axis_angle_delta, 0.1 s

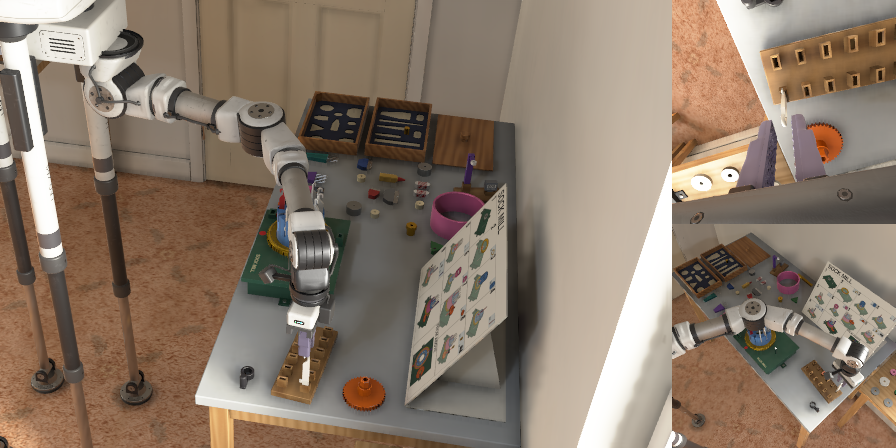R 746 -429 133, 0 0 -100, 10 100 0, 16. Base. Camera 937 -1577 1272, -10 80 -59, 98 17 5

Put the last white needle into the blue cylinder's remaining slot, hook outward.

position: 0.0 0.0 -1.8
base: 0.0 0.0 0.0
